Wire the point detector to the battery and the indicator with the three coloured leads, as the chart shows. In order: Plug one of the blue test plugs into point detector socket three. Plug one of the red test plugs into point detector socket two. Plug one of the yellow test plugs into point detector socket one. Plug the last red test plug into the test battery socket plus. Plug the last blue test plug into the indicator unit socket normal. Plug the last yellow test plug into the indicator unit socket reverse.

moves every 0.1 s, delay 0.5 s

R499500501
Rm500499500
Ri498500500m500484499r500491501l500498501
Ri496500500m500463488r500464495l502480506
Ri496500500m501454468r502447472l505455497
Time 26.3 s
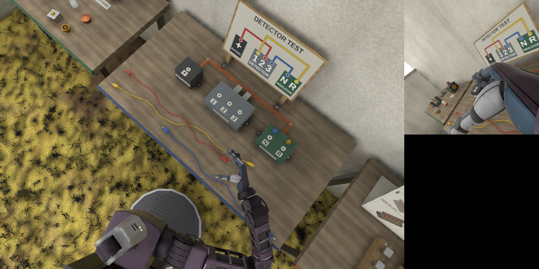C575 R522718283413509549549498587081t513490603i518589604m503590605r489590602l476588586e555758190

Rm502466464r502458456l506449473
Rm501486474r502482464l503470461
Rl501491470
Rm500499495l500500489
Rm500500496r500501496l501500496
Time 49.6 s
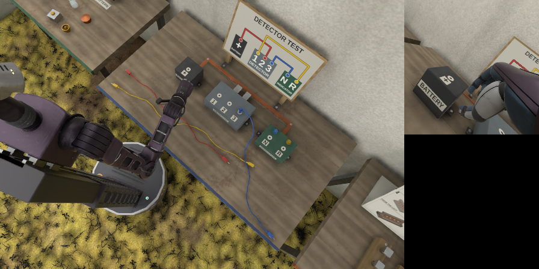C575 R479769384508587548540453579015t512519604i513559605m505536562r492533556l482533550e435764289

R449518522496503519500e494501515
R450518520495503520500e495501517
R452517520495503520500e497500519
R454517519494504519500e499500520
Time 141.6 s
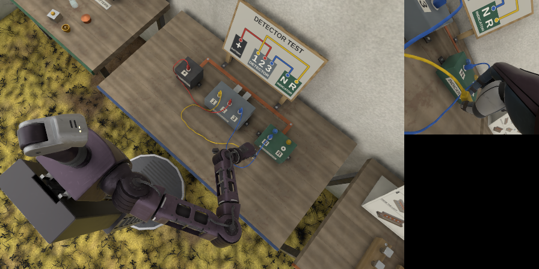C575 R557768301539591486570481569004t513527604i514549605m505538553r492535548l482534543e520708227

R516476495516509507500
R519478497516509507500
R523485500516509507500
R526493503516510507500
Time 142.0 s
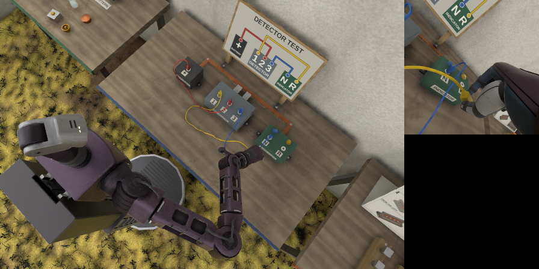C575 R561756298531595502580473554004t512527604i514549605m505538553r492536547l482535543e518701220

R527500506516509507500
R527505507516509507500
R526510508516510507500
R524513508516510507500
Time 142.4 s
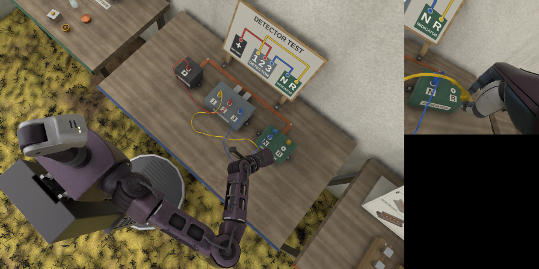C575 R568748297523595521589471536004t512527604i514549605m505538553r492536547l482535543e517697217

R522515508516509507500e505512514
R521517508516510507500
R519518509516510507500t502511497
R518520509516510508500
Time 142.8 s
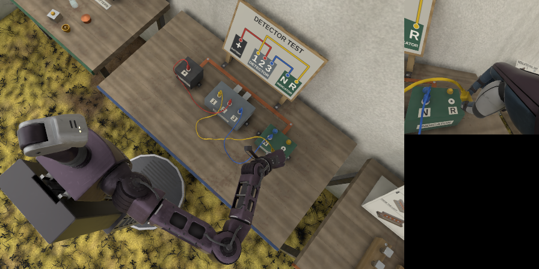C575 R579750300517590539595474517004t512527604i514549605m505538553r492536547l482535543e518700221

R517520509515510508500
R516521510515510508500
R515521510514509507500
R514521510512508506500
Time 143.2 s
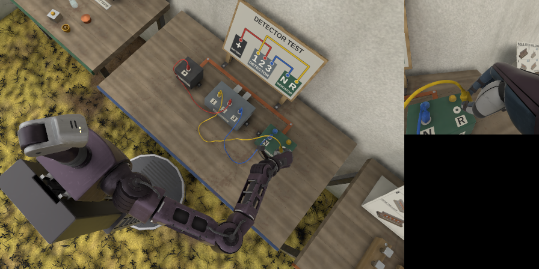C575 R588756304515581557598483499004t512527604i514549605m505538553r492536547l482535543e520706227

R511516507507505504500
R505508504503503501500
hold
hold
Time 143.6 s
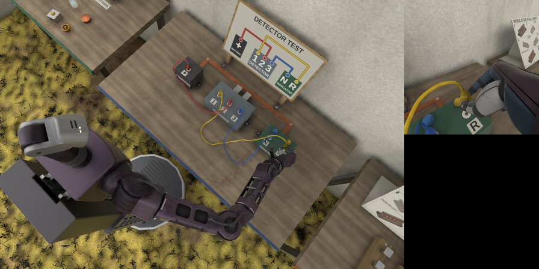C575 R595765308515569571599496484004t512527604i514549605m505538553r492536547l482535543e521715235

R499498500500500500500
R499498500
hold
R498500500t503511497i501491497
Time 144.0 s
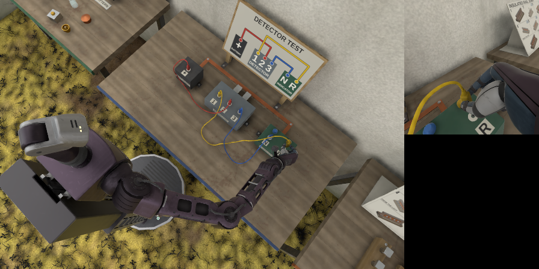C575 R599769310516564575598500479004t512527604i514549605m505538553r492536547l482535543e520719241

R500505499501500501500
R501511499503500502500
R501513500
R499513501
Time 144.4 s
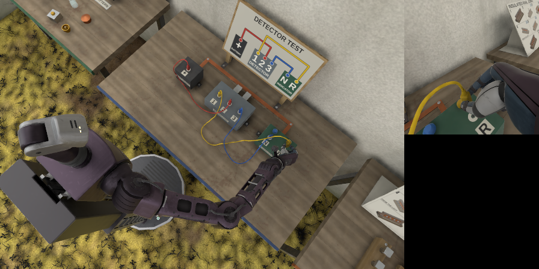C575 R599769310516564575598500479004t512527604i514549605m505538553r492536547l482535543e521719241

R498511500
R498509500
R499508500
R499507500
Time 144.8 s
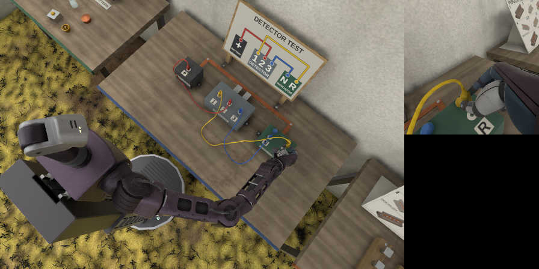C575 R599773310515563577598503479004t514527604i513549605m505538553r492536547l482535543e521720243

R498505500
hold
R498501500500500500500t500510497
R499501501
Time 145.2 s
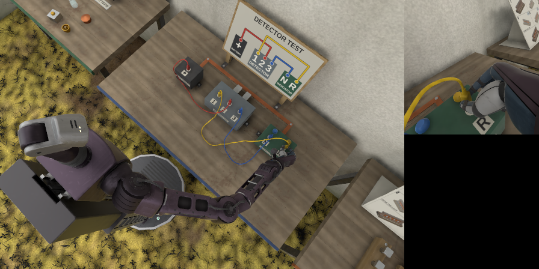C575 R599777310515563577598503479004t514527604i513549605m505538553r492536547l482535543e520723245

hold
hold
hold
R498503500t500516494i503484493l500500501
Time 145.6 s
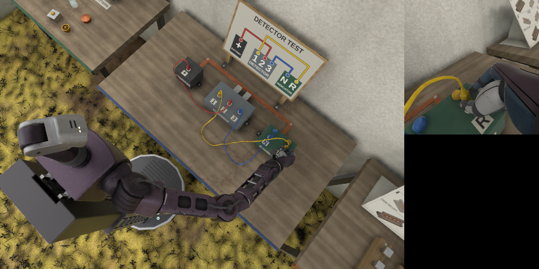C575 R599778310515562577598502479003t515527604i513549605m505538553r492536547l482535543e520723246

R498505500t501523490i505477489
R498506500t501524490
R499507501i504477489
R499508501t500523490l500500499
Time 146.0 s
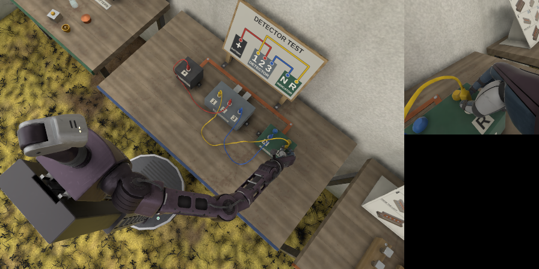C575 R599778310515562577598502479003t514527604i513549605m505538553r492536547l482535543e520723246

R499507501
R498508501
R499509501
R499509501
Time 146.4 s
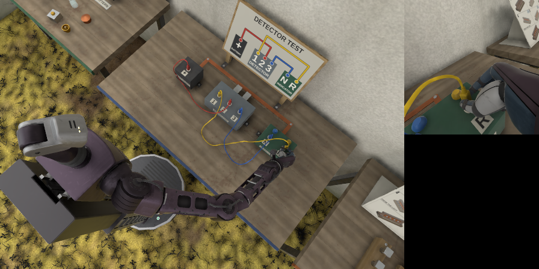C575 R599779310515562577598502479002t515528604i513548605m505538553r492536547l481535543e520724247

hold
hold
R499503501t497520492i503480491
R499498500498500501500t498509497i501491497
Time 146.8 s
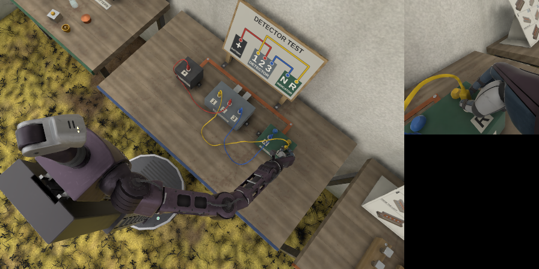C575 R599780310515561577598502479002t516528604i514548605m505538553r492536547l481535542e519724248

R499494502493500502500t500499500i499501500
R499492503487500503500t501498500i499503500
R498489503483500503500t501496500i500505500
R498488503482499503500e511474508
R498489502482499504500
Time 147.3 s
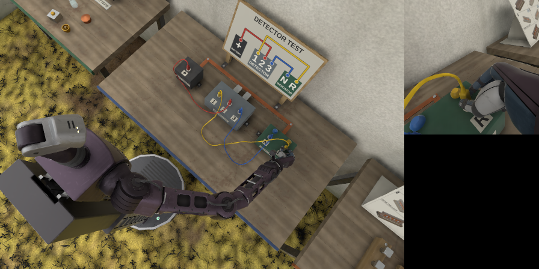C575 R599779310515562577598502479003t516528604i514549605m505538553r492536547l481535542e520724247

R498490503482499504500t499499500i500502500m500500503r500498502l500500501
R497491504482499504500t498500500i499502500m500499506r500498505l501498504
R498492503482500503500t497505500i500496500m500499509r500499508l501498507
R499493503483500503500
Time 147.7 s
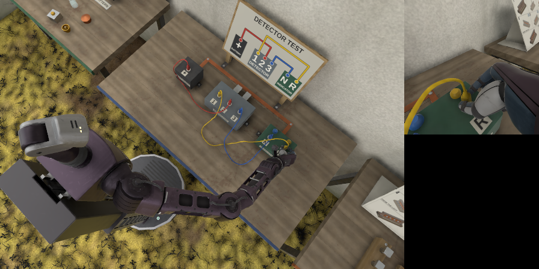C575 R599777310512575565598502479009t516524604i514552605m505538553r492536547l481535542e523716248

R499496503484500503500i500495500
R499498502489499502500t499504500i500495500
Rt499504500i500495500
R499499499499500500500t500504500i501494500
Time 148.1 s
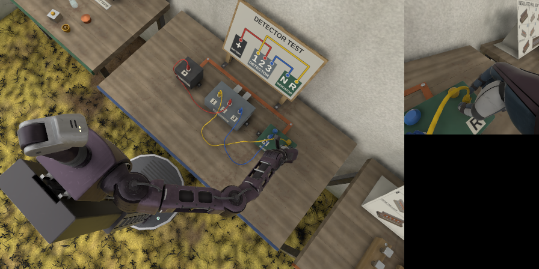C575 R599774311507589545598503479011t515523604i513555605m505537557r492534551l482534545e526710254

Rt500504500i501494499
R498499500t501504499i501495498m500500499
R498501501t501509497i501492497m500500498r500500498l500500499
R498504500t501515495i502486495m500500497l501500498
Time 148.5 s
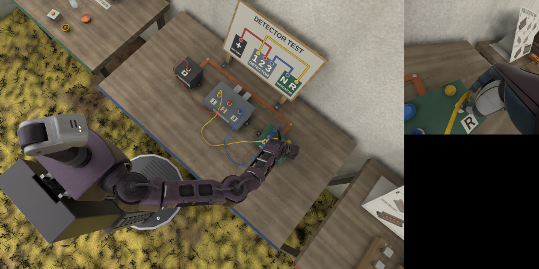C575 R599773311503596527598503479001t513529604i513549606m505537563r492534555l482533550e526709260

R498506500m500500497r500500497
R498508500m500500497l501500498
R499510500m500500497r500500498l500500498
R499512500r500500498l500500498
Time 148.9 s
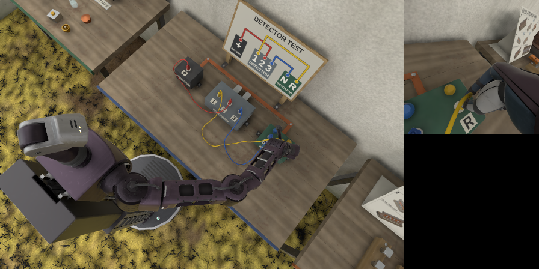C575 R599773311503596527598503479000t513530605i514546606m505537562r492534555l482533550e526709260

R499513500m500500497r500500498l500500498
R498514500
R498515500m500500498r500500498l500501498
R498511500m500500498r500500498
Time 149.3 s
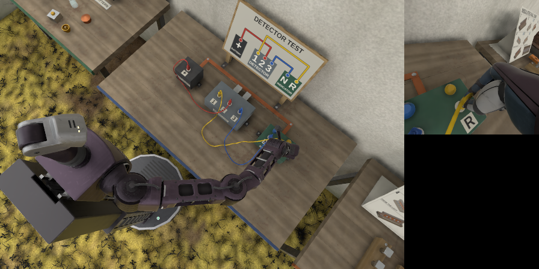C575 R599774311504596528598502479000t512530605i514544606m505537558r492534552l483533547e526709261

hold
hold
R498512500m500501499r499501499l500501499
hold
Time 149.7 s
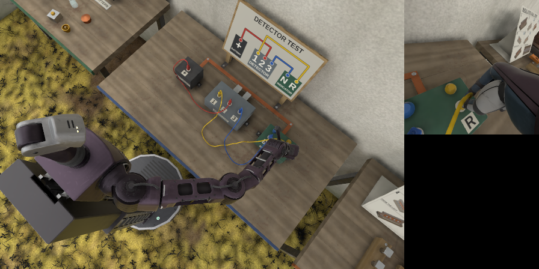C575 R599775311504596528598502479000t512530605i514544606m505537555r492534550l482533545e526710262

R497514500
hold
Rr500501499
hold
hold
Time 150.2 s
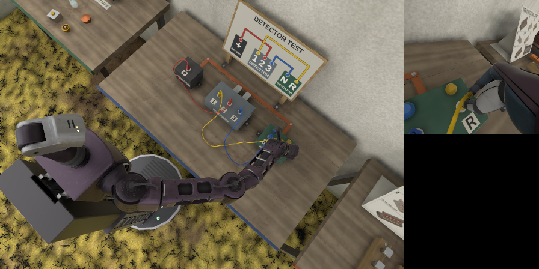C575 R599775311504596528598502479000t512530605i514544606m505538553r492534548l482535543e526711262

R498506500
R499498500
R499497500
Rr500501500
R498499500t501509497i501493497m500499502r500500501l500500501
Rt501498499i500505499m500498506r500499505l501498505
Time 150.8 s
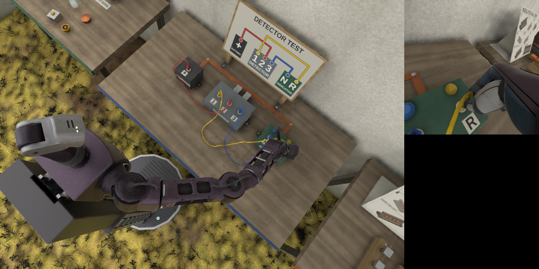C575 R599775311504596528598502479000t512530605i514545606m505538553r491536547l482535543e526710262

Rt501491500i499513500m500500507l501499504
Rt501490500i499514500m500500506r500499506l500499505
Rt500492500m500500504r500499504
Rt500497500i500504500l500499502
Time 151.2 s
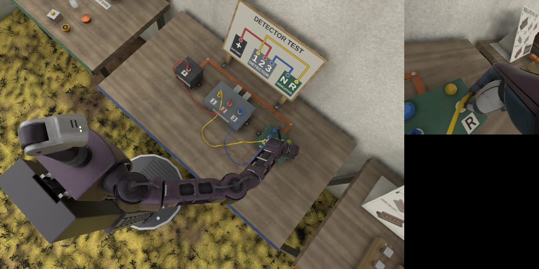C575 R599775311503596527598503479000t512530605i514545606m505538553r491536547l482535543e526710261

Rl500500501
R498493496r500500501
R497482489i500499500
R494468481
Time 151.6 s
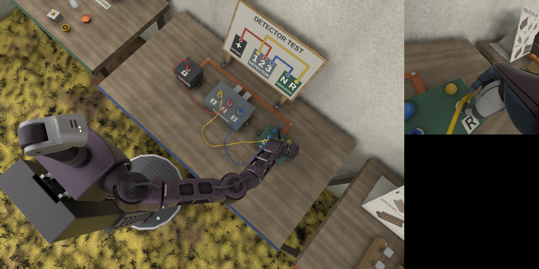C575 R599775311503596527598503479014t513521605i513558605m506537561r492534554l482533549e526710262

R491458474
R489453469e501472455
R487452467
R485454466
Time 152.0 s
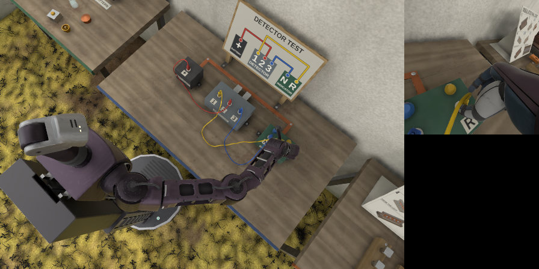C575 R599772309503596527598503479015t513520605i513559606m506537562r492534555l482533550e526708258

R483457465
R483463467
R485471473
R489481482
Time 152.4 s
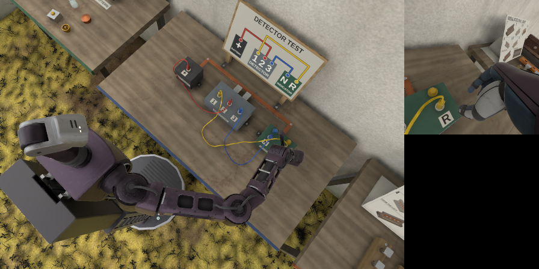C575 R596754298504596527598502479015t513520605i513558606m506536562r492534556l482533550e526698241

R495491492
hold
hold
R499499501
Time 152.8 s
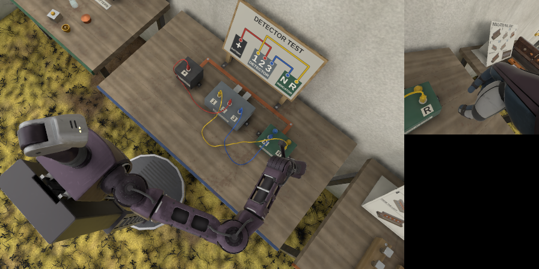C575 R589740285504596527598502479015t513520605i513558606m506536562r492534556l482533550e522692225

hold
hold
hold
hold
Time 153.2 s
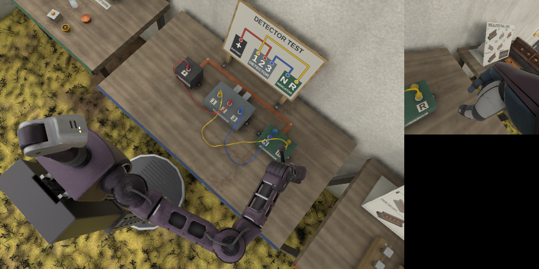C575 R588738283503596527598503479015t513520605i513558606m506536562r492534556l482533550e520691223

hold
hold
hold
hold
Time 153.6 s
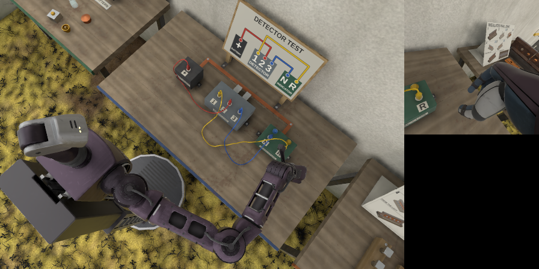C575 R588737283503596527598503479015t513520605i513558606m506536562r492534556l482533550e520691223

hold
hold
hold
hold
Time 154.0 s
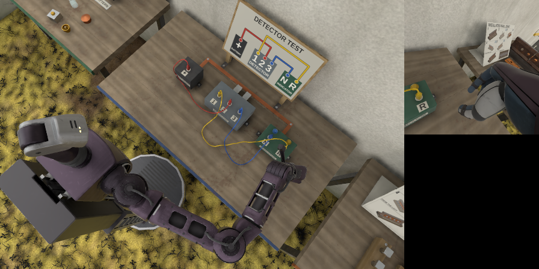C575 R588737283503596527598503479015t513520605i513558606m506536562r492534556l482533550e520691223

hold
hold
hold
hold
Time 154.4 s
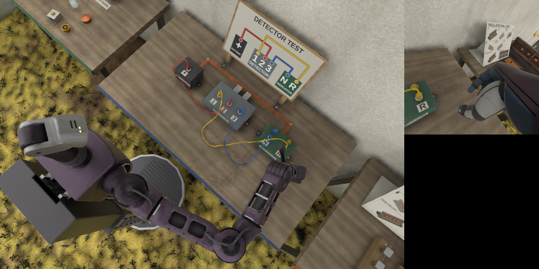C575 R588737283503596527598503479015t513520605i513558606m506536562r492534556l482533550e520691223

done
